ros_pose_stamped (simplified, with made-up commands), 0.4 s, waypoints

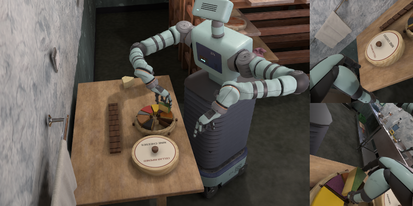R 483 50 125, -1 -1 -100, -42 91 0, 35, tips 13 10 105, 13 78 106, 5 37 53. L 521 370 195, 0 0 -100, -98 17 0, 55, tips 13 6 104, 13 -85 105, 6 -37 62. Base. Camera 1239 998 1098, -47 -63 -62, -79 61 -2
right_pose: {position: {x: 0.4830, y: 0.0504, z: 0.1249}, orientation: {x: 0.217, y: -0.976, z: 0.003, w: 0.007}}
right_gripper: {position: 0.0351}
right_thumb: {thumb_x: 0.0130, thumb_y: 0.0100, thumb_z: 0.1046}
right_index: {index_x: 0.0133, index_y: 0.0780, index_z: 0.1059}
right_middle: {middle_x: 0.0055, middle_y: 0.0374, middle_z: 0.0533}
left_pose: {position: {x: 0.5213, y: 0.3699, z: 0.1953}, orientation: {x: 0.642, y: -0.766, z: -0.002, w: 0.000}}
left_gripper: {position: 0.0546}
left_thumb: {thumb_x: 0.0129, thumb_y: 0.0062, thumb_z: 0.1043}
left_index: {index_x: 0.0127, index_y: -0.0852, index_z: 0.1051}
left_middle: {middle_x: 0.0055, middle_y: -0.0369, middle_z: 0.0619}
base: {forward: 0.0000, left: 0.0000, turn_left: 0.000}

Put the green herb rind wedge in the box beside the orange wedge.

right_pose: {position: {x: 0.5116, y: 0.0982, z: 0.1200}, orientation: {x: 0.220, y: -0.975, z: 0.001, w: 0.001}}
right_gripper: {position: 0.0202}
right_thumb: {thumb_x: 0.0137, thumb_y: 0.0208, thumb_z: 0.1035}
right_index: {index_x: 0.0137, index_y: 0.0664, index_z: 0.1068}
right_middle: {middle_x: 0.0055, middle_y: 0.0374, middle_z: 0.0532}
left_pose: {position: {x: 0.5211, y: 0.3697, z: 0.1955}, orientation: {x: 0.642, y: -0.767, z: -0.001, w: 0.000}}
left_gripper: {position: 0.0548}
left_thumb: {thumb_x: 0.0130, thumb_y: 0.0070, thumb_z: 0.1045}
left_index: {index_x: 0.0127, index_y: -0.0851, index_z: 0.1052}
left_middle: {middle_x: 0.0056, middle_y: -0.0367, middle_z: 0.0614}
base: {forward: 0.0000, left: 0.0001, turn_left: 0.000}
